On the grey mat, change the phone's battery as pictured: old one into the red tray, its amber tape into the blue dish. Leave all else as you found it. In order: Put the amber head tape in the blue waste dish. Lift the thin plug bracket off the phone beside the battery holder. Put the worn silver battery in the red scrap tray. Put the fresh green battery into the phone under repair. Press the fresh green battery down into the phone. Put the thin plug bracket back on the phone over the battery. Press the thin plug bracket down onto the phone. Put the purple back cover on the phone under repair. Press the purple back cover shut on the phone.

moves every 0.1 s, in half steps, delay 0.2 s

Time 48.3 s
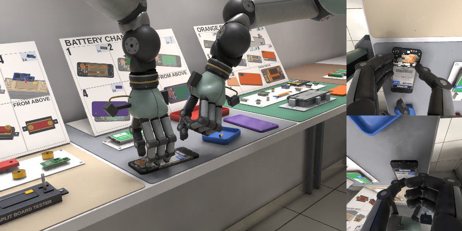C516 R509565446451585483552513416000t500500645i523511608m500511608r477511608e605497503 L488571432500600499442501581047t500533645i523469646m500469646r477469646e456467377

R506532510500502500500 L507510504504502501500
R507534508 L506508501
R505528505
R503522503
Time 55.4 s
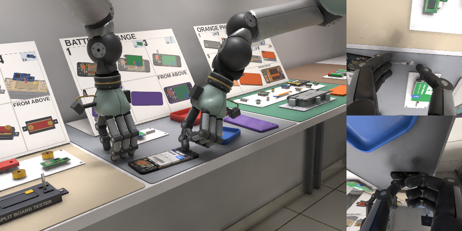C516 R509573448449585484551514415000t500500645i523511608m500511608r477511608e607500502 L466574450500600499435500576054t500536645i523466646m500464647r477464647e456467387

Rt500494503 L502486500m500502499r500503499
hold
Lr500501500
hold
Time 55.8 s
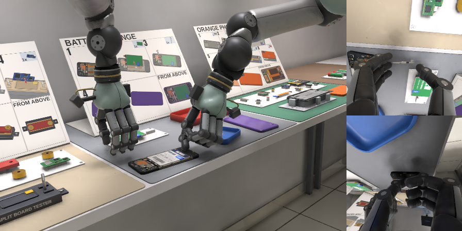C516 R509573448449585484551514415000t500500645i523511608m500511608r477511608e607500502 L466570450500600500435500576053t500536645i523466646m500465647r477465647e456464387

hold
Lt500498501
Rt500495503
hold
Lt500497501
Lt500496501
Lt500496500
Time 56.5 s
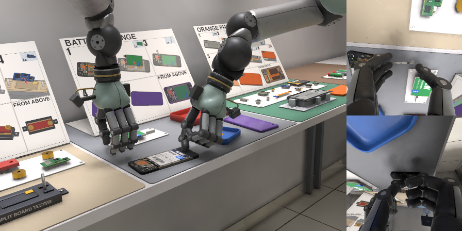C516 R509573448449585484551514415000t500500644i523511608m500511608r477511608e607500502 L466570450500600499435500576051t500534645i523466646m500466646r477466647e456464387

Lt500495500
Lt500495500
Lt500495500
Rt500496503 Lt500495500
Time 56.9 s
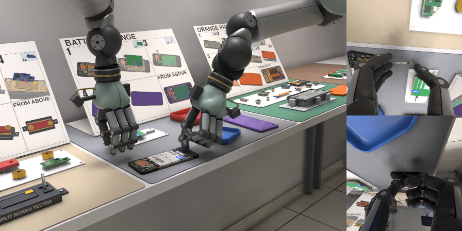C516 R509573448449585484551514415000t500500644i523511608m500511608r477511608e607500502 L466570450500600499435500576046t500530646i523466646m500466646r477466647e456464387

Lt500495500
Lt500495500
hold
Lt500496500
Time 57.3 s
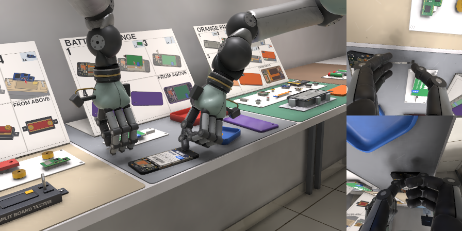C516 R509573448449585484551514415000t500500644i523511608m500511608r477511608e607500502 L466570450500600499435500576040t500524646i523466646m500466646r477466647e456464387

Rt500495504 Lt500496500
Lt500496500
Lt500495499
Lt500495499
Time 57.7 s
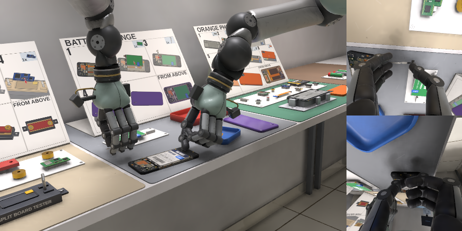C516 R509573448449585484551514415000t500501644i523511608m500511608r477511608e607500502 L466570450500600499435500576036t500520646i523466646m500466646r477466647e456464387

Lt500495499
hold
Lt500498500
hold
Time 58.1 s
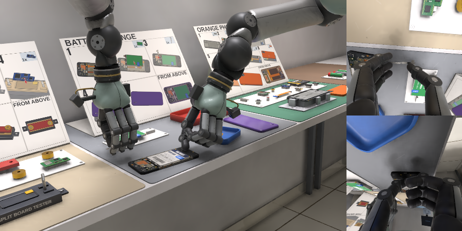C516 R509573448449585484551514415000t500501645i523511608m500511608r477511608e608500502 L466570450500600499435500576031t500514645i523466646m500466646r477466647e456464387

hold
Rt500494503 L502508500498498498500
L502518500495498495500
L500518500
L500512500497502497500
L502508498
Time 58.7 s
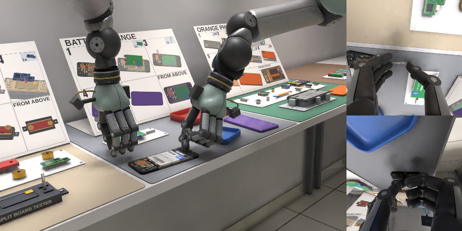C516 R509573448449585484551514415000t500501645i523511608m500511608r477511608e608500502 L466572450502600498434503575029t500513645i523466646m500466646r477466647e456465388

Rt500494503 L502508498500500500500
hold
Lt500502501
hold
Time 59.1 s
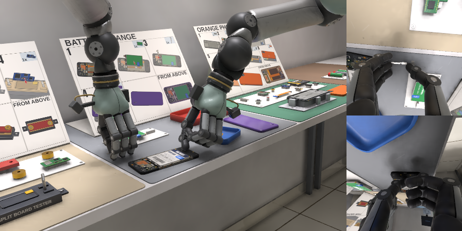C516 R509573448449585484551514415000t500500645i523511608m500511608r477511608e607500502 L466573450502600497435504576029t500512644i523466646m500465647r477466647e457466390

hold
Lm500495500
hold
Lm500495500
Lt500503501m500495500
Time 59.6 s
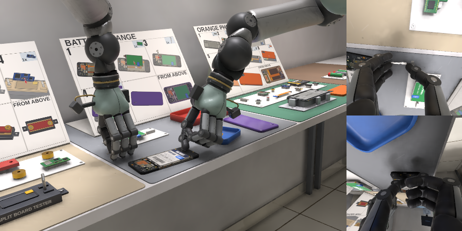C516 R509573448449585484551514415000t500500645i523511608m500511608r477511608e607500502 L466574450502600497435503576030t500512644i523466646m500464647r477466647e457466389

Lt500503502m500495500
Rt500495503 Lm500495500
Lm500495500
Lm500497500
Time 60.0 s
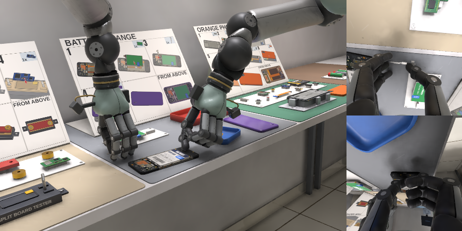C516 R509573448449585484551514415000t500500645i523511608m500511608r477511608e607500502 L466574450502600497435504576037t500512644i523466646m500458647r477466647e457466390

Lt500504502
hold
Lt500505502
hold
Lt500506502
Rt500496503 L502498498
L502488498500500500500
L500476498503500503500t500504501
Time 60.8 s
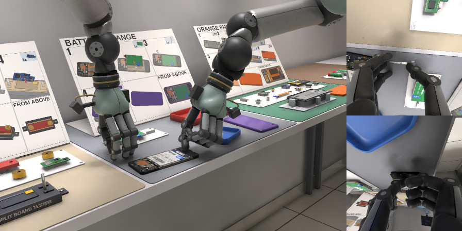C516 R509573448449585484551514415000t500500645i523511608m500511608r477511608e607500502 L466573450502600497435504576042t500513645i523466646m500454647r477466647e457466390

L502468498507500506500t500498499
L502478498t500496499m500499500
L502492498t500496499
R504514499t500495503
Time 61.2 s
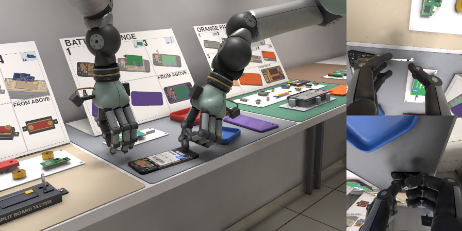C516 R509573448449585484551514415000t500501644i523511608m500511608r477511608e607500502 L466569450500600500435500576045t500516646i523466646m500454647r477466647e456465387

hold
L505498497t500513499i500508500m500521500r500508500
L524492491500502500500t500518499i500504500m500517500r500504500
L544488485500504500500t500517500i500502500m500512500r500502500
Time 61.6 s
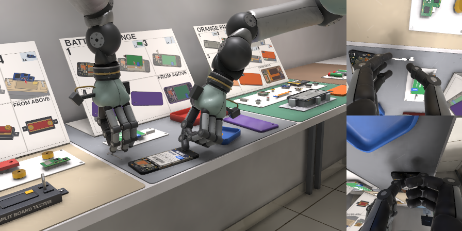C516 R509573448449585484551514415000t500501645i523511608m500511608r477511608e608500502 L466568450500600500435500576043t500514645i523466646m500453647r477466647e456464386

L553490481500506500500t500511500
L556494479500506500500
Rt500494503 L556500477500506500500i500499500
L554504479500506500500
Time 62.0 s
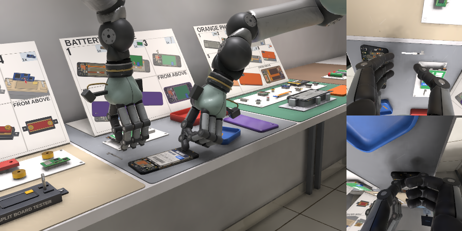C516 R509573448449585484551514415000t500501645i523511608m500511608r477511608e608500502 L475567447500600500437500578045t500531645i523470647m500469647r477469647e456464385

L556506479500506500500
L556508479500506500500
L553510481500508500500
L553514481e504508519
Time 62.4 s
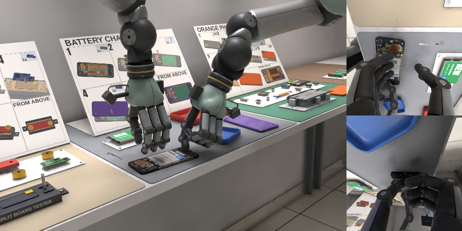C516 R509573448449585484551514415000t500500644i523511608m500511608r477511608e607500502 L487568443500600500441500581046t500533645i523469647m500469647r477469647e456466385

L544514485500504500500
L531512490500504500500
L518512494
L507512497
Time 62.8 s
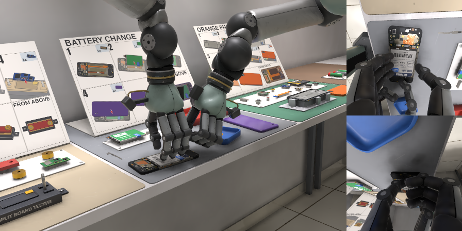C516 R509573448449585484551514415000t500500644i523511608m500511608r477511608e607500502 L497571439500600500444500583046t500533645i523469647m500469647r477469647e457467388

hold
Rt500495503
hold
hold
Lt500496500i500503500m500504500r500503500
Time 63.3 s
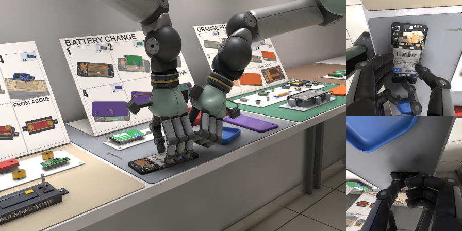C516 R509573448449585484551514415000t500500644i523511608m500511608r477511608e607500502 L499572438500600500445500583046t500533645i523469647m500469647r477470646e457469388

Lt500495500i500505500m500505500r500505500
Lt500495500m500505500
Lt500499500i500505500m500505500r500505500
Li500500501m500505500r500501500
Rt500496503 Lt500495499i500502500m500501500r500502500
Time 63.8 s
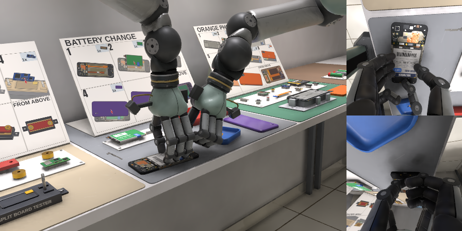C516 R509573448449585484551514415000t500500644i523511608m500511608r477511608e607500502 L499572438500600500445500583041t500530645i523473647m500472647r477473647e457469388

Lt500488497i500505499m500504499r500505499
Lt500481495i500509498m500508498r500509498
Lt500479493i500510497m500509497r500510497
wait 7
Rt500495504
L500500500
L500494500
L498486498
L495474495
Rt500494503 L491466494
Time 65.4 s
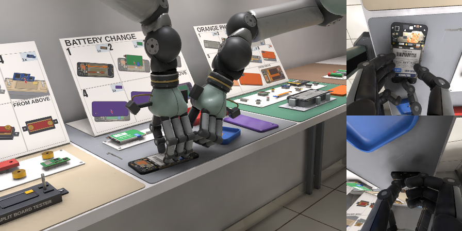C516 R509573448449585484551514415000t500501645i523511608m500511608r477511608e607500502 L498572438500600500445500583040t500530645i523473647m500473647r477472646e457469388

L491468494
hold
Rt500494503
Rt500494503 L500498500
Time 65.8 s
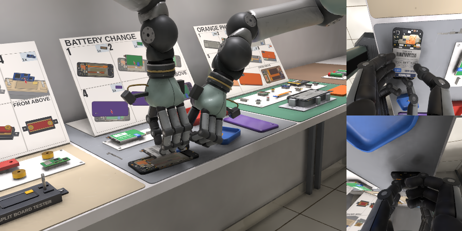C516 R509573448449585484551514415000t500501645i523511608m500511608r477511608e607500502 L497566437500600500445500583040t500530645i523473647m500472647r477472646e456466385

hold
R506502499502500498500
R508484502505502497500
R517464514513504497500
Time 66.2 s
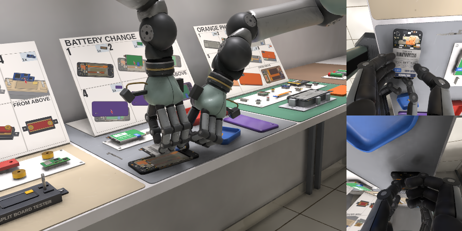C516 R509573448449585483551514415000t500501645i523511608m500511608r477511608e607500502 L496566437500600500445500583040t500530645i523473647m500472647r477472646e456466385

R534452530525506497500t500501500
R557458549531508499500t500503498 L509486514507500504500
R573466567531510501500t500504498e530462533 L520464541516498510500
R583474578525508499500 L526456559524496513500
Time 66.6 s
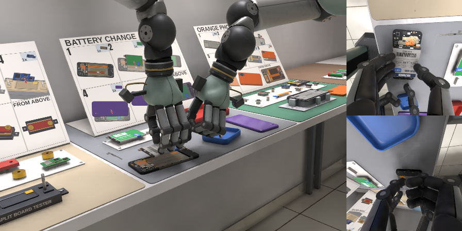C516 R513567452451587494549521415000t500496647i523511608m500511608r477511608e606496504 L496566437500600500444500583040t500530645i523473647m500472647r477472646e456466385

R586482584519506496500t500502499 L528464561530496515500
R586486584515506495500 L524474557533498516500
R584488584514506493500 L520478549536498514500
R584490584514506493500 L519480551534498512500
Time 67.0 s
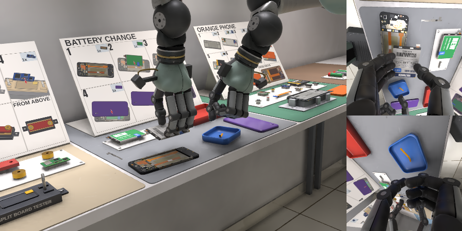C516 R530561469452587513544537418000t500499646i523511608m500511608r477511608e617489512 L500558449491598516444481580040t500530645i523473647m500472647r477472646e457464391

R582492582512504490500 L525484565531498507500e508510530
R584494582512504490500 L530488580524498501500e514508546
R584494584513504488500 L532492595515498495500
R584494586511506488500e578466507 L533496601510500492500
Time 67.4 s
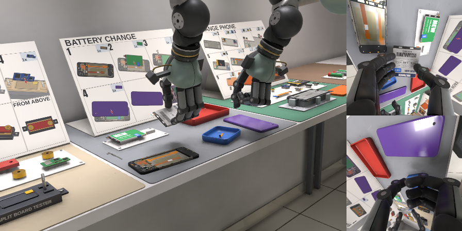C516 R548558487457587523543543421000t500500645i523511608m500511608r477511608e635483518 L504554462482590540445457572040t500530645i523473647m500472647r477472646e458466396

R582494583511506486500e575468504 L533500599508500492500
R584494584512506484500e572470499 L533502599506498491500
R582494582511506486500e571474493 L534508598500498492500
R582494582511504486500e574474490 L530514595490498492500
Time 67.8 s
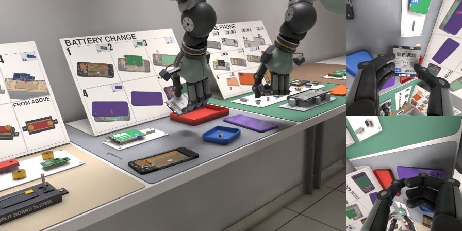C516 R567557507466588532544546423000t500500645i523511608m500511608r477511608e653476520 L511553484486587548442454567040t500530645i523473647m500472647r477472646e463468409

R584494584511504488500 L528520588476498489500
R584494584510504490500 L523522575468498489500
R584494584510504492500 L517524561465498490500
R564492563509504496500 L514524550467498493500
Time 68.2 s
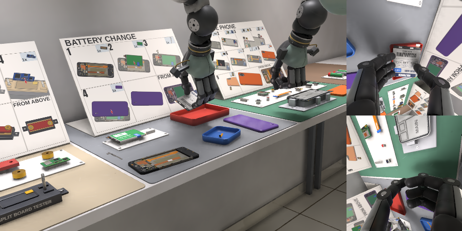C516 R582556523475588539546547425000t500500645i523511608m500511608r477511608e670470517 L516556503491590542438461568040t500530645i523473647m500472647r477472646e474469427

R530494529 L511526541464498494500
L507530532468496497500e612494576
L505534526474496496500e615498564
L500530518484498499500
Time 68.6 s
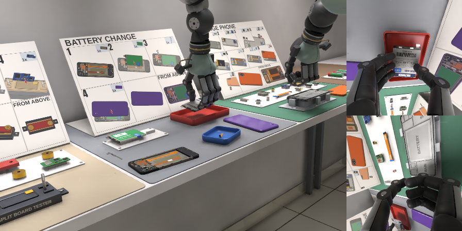C516 R598555539480587546546549426000t500500645i523511608m500511608r477511608e683468512 L521564517498599513435489575040t500530645i523473647m500472647r477472646e493470445

L499526506
L498518498
hold
hold
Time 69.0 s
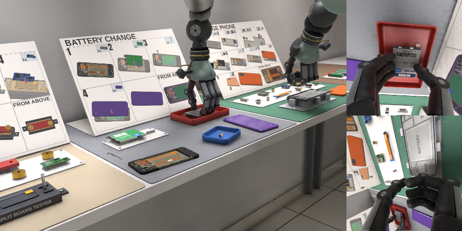C516 R598555539480587546546549426000t500500645i523511608m500511608r477511608e683468512 L522570521500600499434501575040t500530645i523473647m500472647r477472646e511471454

R500498498
hold
hold
hold
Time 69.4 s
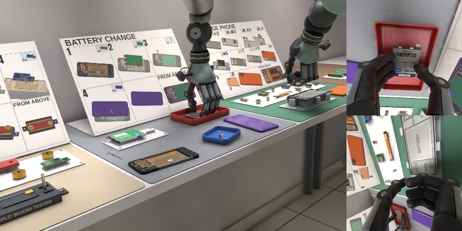C516 R598555539480587546546550427000t500500645i523511608m500511608r477511608e683468512 L522572521500600500434500575040t500530645i523473647m500472647r477472646e511472454

R497498495 L497496493
R495498495 L498496491
R497498495 L497498493
hold
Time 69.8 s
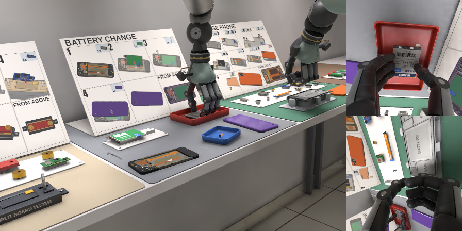C516 R598555539480587546546550426000t500500645i523511608m500511608r477511608e683468512 L522572521499600500434500575040t500530645i523473647m500472647r477472646e510472454

hold
L501500496t500480494r500510498
L501504496t500485495i500507498m500506498r500507498
Lt500496498i500500499m500500499r500501499
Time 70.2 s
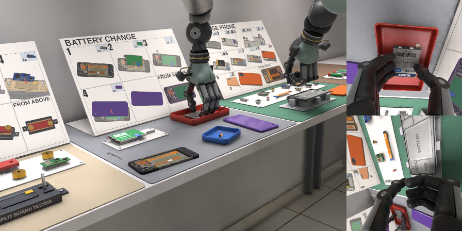C516 R598555539480587546546550426000t500500645i523511608m500511608r477511608e683468512 L521572521499600500434500575040t500530645i523473647m500472647r477472646e510472454

L499498496t500503500i500496500m500496500r500496500
L499484496t500504500i500495500m500495500
L497468493502500500500t500505500r500495500
L493458486514500501500t500503500i500498500m500498500r500498500
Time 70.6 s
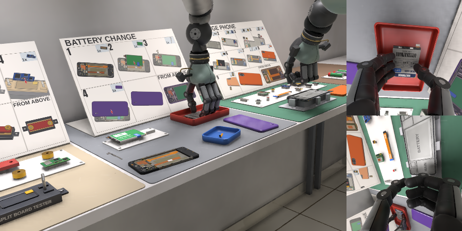C516 R598555539480587546546550426000t500500645i523511608m500511608r477511608e683468512 L521573521500600500434500575040t500530645i523472646m500472646r477472646e510472454

L488458481526500504500t500501500
L480458477534502505500e401496439
L479464473536502506500e410500435
L478470471536502506500
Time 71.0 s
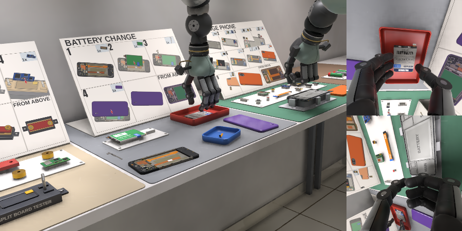C516 R598555539480587546546549426000t500500645i523511608m500511608r477511608e683468512 L520565519498599510434491575048t500534645i523468647m500468646r477468646e497468448

L476472470535502508500
L467476462535500510500
L455478451534500512500
L441484440522500511500
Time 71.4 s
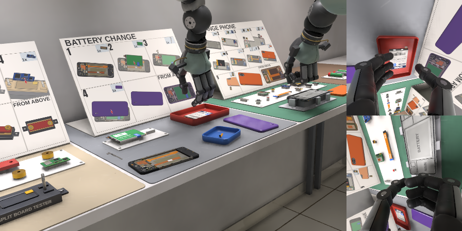C516 R598555539480587546546549426000t500500645i523511608m500511608r477511608e683468512 L515557514492593536436468570048t500534645i523468647m500468646r477468646e478467433

L428490429508500512500
L422498426497500512500
L422504428492498510500e467486435
L425510432482498506500e476482452
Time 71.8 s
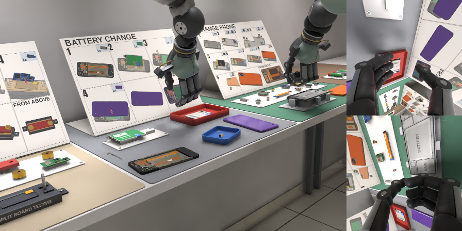C516 R597555539480587546546550427000t500500645i523511608m500511608r477511608e683468512 L502554502484585551440451563048t500534645i523468647m500468646r477468646e465467415

L430516438473500500500e486482468
L441518450467500493500
L453518461466498488500
L460518469464500486500
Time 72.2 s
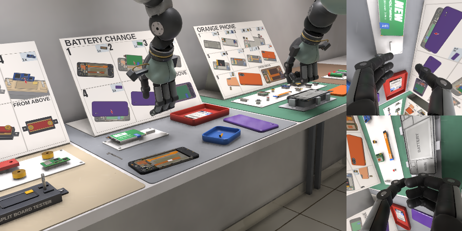C516 R597555539480587546546550427000t500500645i523511608m500511608r477511608e683468512 L486556487480589540442456568048t500534645i523468647m500468646r477468646e460463403

L462520469465500484500
L462520469467500483500
L464522468471500483500
L473520474480500489500
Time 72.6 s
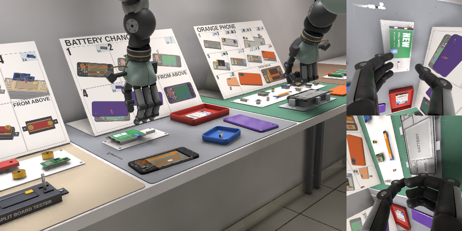C516 R597555539480587546546549426000t500500645i523511608m500511608r477511608e683468512 L477561479490598515438482577048t500534645i523468647m500468646r477468646e460462405

L483516482489500494500
L493510492
L498506498
L500502498
